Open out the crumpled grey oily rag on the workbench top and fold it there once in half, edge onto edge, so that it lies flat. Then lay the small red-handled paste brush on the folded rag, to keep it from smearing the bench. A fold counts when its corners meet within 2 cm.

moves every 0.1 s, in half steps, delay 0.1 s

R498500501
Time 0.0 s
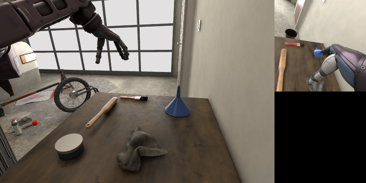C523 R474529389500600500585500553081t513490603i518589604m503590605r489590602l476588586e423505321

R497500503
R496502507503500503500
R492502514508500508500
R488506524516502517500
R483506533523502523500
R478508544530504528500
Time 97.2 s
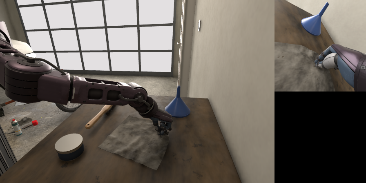C523 R516593368501600501593499537000t512534606i520539604m506541606r492534556l482533550e435529336

Rt501513495i498496498m499495497
Rr500500497l501500498
Rl501501498
Rm500496498r500500498
Rr500500498l500500498
Rr500500498l500500498
Rr500500498
Rr500500498l500500498
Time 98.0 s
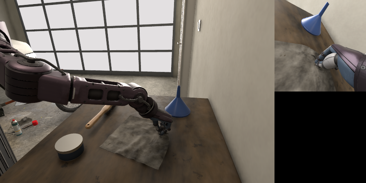C523 R516593368501600501593499537000t512537605i520540604m505540605r492534550l482533545e435529336

R499498502501500498500r500500498
R498494501502500494500r500501498l500501498
R498484499505500487500
R496472499507500479500
R496464499508500477500r499501499l500501500
R495468503507500479500i499495498l500501500
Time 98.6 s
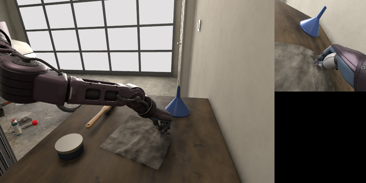C523 R517590368511599504592488537000t512537604i520540605m505541605r492534548l482534543e432526332

R495476503507500487500
R497488503504500493500r500501499
Rt500503499i499500500m500499499r500500502l500499502
Rr500499504l501498503
R498498501t500502499m500499499r500499505l501498504
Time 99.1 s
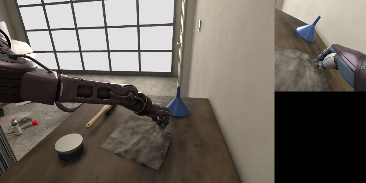C523 R517586368519598507591480537000t513537604i521541605m506541606r491535548l482535544e430525329

Rt500502499i499499500m500499499l501499503
Rm499500500r500500503l500500502
hold
Rt501502499l500500501
Rt501502499
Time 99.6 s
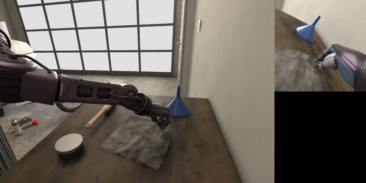C523 R517586368519598507591480536000t512537604i520542605m505542605r492534553l482533548e430525329

Rm500499499
Rt501503499
Rr500500499
Rl500500499
hold
Rr500500499
hold
Rr500500499
hold
Ri500499500
hold
R496500501499500504500t500500499i501502500m500502500
R492504500498500508500t500491500i502510501m500510501r500500502l501500501
R488510499495502513500t500481500i501518501m500518501r500499502
R484514498491504520500t500480500m500518500r500499502l501499502
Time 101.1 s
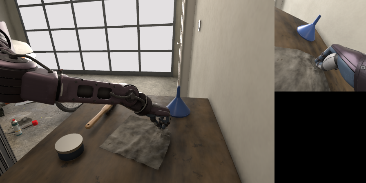C523 R516587367514599506592484536008t512529604i521548607m505551606r492534553l482533548e431525330

R484516498490504522500t500487500i500512499m500511500r500500502l500500502
R486516498493504519500i499508499
R490520499495502511500i499504499
R494524498
R496522501499500502500
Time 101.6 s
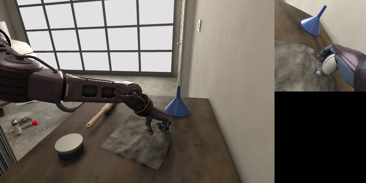C523 R513592366502600501594498535033t512516604i520562606m505562606r492534555l482533550e432526332

Rt500501501
hold
Rm501500499
Rt501501500m501499499
hold
R499504502
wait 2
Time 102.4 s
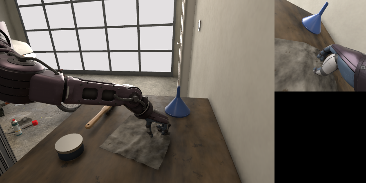C523 R513593366501600501594498534032t512517605i520562605m506561605r492534555l482533550e433527333

Rt501506500i500495500m500496500
R499506502t501505500
Rt500505500i500495500m500496500
Rt500505500i500494500m500496500
Rt500505500m500496501
Rt500506500i500494500m500496501
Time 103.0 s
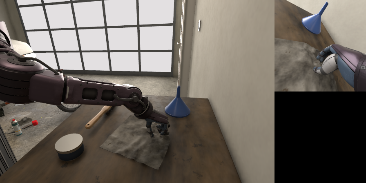C523 R513593366501600501594498534022t512520605i520555606m506556605r492534555l482533550e433527333

Rt500506500i499494500m500495500
Rt500507500i499494500m500494500
Rt501507500i500494500m500494500
Rt501507500i500494500m500494500
Rt501508499i500494499m500494499
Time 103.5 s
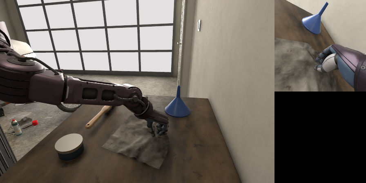C523 R513593366501600501594498534008t512527605i520547606m506548606r492534555l482533550e433527333

Rt500508499i500493498m500494499
Rt500508499i500494498m500494500
Rt500502499m500494500
Rt501506498i499499500m499497499
Rt501513496i498497499m499495497r500500499l500500499
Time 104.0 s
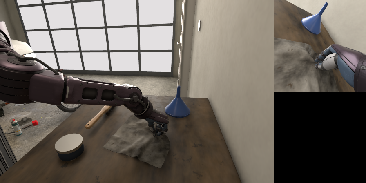C523 R513593366502600501594498534000t512529606i521541605m506542606r492534555l482533550e433527333

Rt501516496i497495499m499495497r500500497l501500498
R498506501
Rl501500498
Rt502515495r500500498l500500498
Ri499495498r500500498l500500498
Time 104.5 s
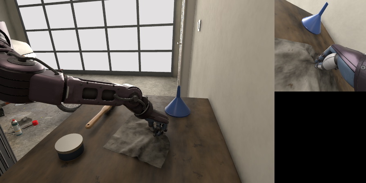C523 R513593366502600501594498534000t512530606i520541605m506542606r492534552l482533547e433527333

R499500502r500500498l500500498
R499496502501500496500r500500498l500500498
R499492502502500492500r500500498
R498480501504500485500r500500498l500501498
R497466503508500477500r500501498
R497462503508502477500
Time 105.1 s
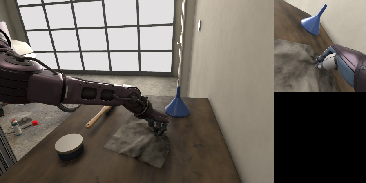C523 R513591366508600503594492534000t512530606i520540605m506542606r492534549l482534544e431525330

R497468503507500481500l500501499
R497480503505500489500r500501499
R498492501502500494500
hold
Rt502516495r499501499
